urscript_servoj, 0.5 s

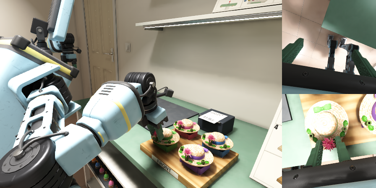R joints 146 122 -90 132 88 -89 18, 310 -535 92, 36 -4 -93, -15 -99 -2, 29. L joints 145 53 -74 129 -60 106 -98, 366 215 205, 0 0 -100, 0 -100 0, 110. Torso joints 257. Base. Camera -104 -849 407, 69 65 -31, 68 -73 0
servoj([2.5396, 2.1367, -1.5632, 2.3058, 1.5314, -1.5490, 0.3138]) # right
rq_move(187) # right
servoj([2.5301, 0.9194, -1.2846, 2.2444, -1.0557, 1.8529, -1.7124]) # left
rq_move(0) # left
set_torso([0.257])
set_base([0.000, 0.000, 0.0000])

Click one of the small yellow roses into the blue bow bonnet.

servoj([2.5476, 2.1033, -1.5175, 2.3025, 1.5627, -1.5926, 0.3427]) # right
rq_move(155) # right
servoj([2.5288, 0.9200, -1.2850, 2.2443, -1.0569, 1.8527, -1.7135]) # left
set_base([0.000, 0.000, 0.0001])
